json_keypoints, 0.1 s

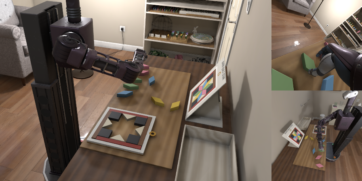R 293 290 68, 0 -1 -100, -31 95 -1, 31, tips 13 9 105, 12 69 105, 5 36 62, -8 34 56, -18 33 50. Base. Camera 554 -1068 824, -15 83 -54, 98 20 3
{"arm": {"points": [293.5, 290.7, 188.0, 301.4, 265.7, 68.2, 285.4, 314.0, 67.9], "thumb": [12.5, 9.4, 104.7], "index": [12.3, 69.3, 105.4], "middle": [5.1, 36.5, 62.4], "ring": [-8.1, 34.1, 55.5], "little": [-17.9, 32.7, 50.2]}, "base": [0.0, 0.0, 0.000]}

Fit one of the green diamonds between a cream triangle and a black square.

{"arm": {"points": [292.3, 292.3, 181.8, 300.6, 267.5, 62.0, 284.5, 316.1, 61.7], "thumb": [12.6, 9.1, 104.7], "index": [12.3, 69.2, 105.4], "middle": [5.3, 36.5, 62.4], "ring": [-8.1, 34.1, 54.7], "little": [-17.9, 32.8, 50.0]}, "base": [0.0, -0.2, 0.000]}
